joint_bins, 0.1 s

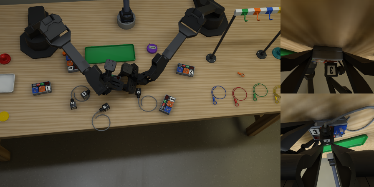R joints 33 37 74 35 95 -126, 359 -139 72, -62 27 -74, -44 -90 4, 16. L joints 50 54 59 59 53 -92, 360 -106 18, -27 -75 -61, 94 -34 0, 55. Camera 1023 -213 1412, -38 14 -92, 19 98 7

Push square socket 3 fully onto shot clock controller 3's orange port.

128 128 128 128 128 122 62 128 128 128 128 128 128 194
